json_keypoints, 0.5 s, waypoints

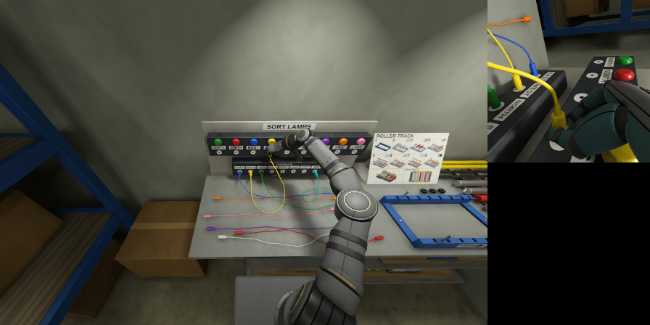R 673 21 231, 60 3 -80, -5 100 1, 0, tips 19 33 103, 13 53 105, 5 38 53. Base. Head 0 42. Camera 20 159 743, 75 0 -66, 0 -100 0
{"arm": {"points": [600.9, 16.7, 327.2, 673.6, 10.7, 231.3, 672.7, 30.7, 231.5], "thumb": [18.6, 33.3, 103.3], "index": [13.0, 53.0, 105.2], "middle": [5.0, 37.7, 52.9]}, "base": [0.0, 0.0, 0.000], "head": [0.001, 0.725]}

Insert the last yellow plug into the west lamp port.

{"arm": {"points": [601.7, 15.7, 324.8, 675.3, 8.1, 229.7, 674.5, 29.9, 229.8], "thumb": [18.2, 31.3, 103.2], "index": [12.9, 54.5, 105.3], "middle": [4.9, 37.7, 52.8]}, "base": [0.1, -0.1, 0.000]}
